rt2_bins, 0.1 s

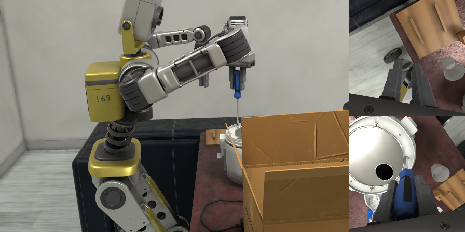R 378 41 326, -3 1 -100, -81 58 2, 24. L 291 391 243, -1 0 -100, 69 -73 0, 15. Base. Camera 128 -1618 817, 1 94 -33, 100 -4 -7

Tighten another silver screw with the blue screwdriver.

0 128 128 128 130 127 171 255 128 128 128 128 128 128 221 128 128 128
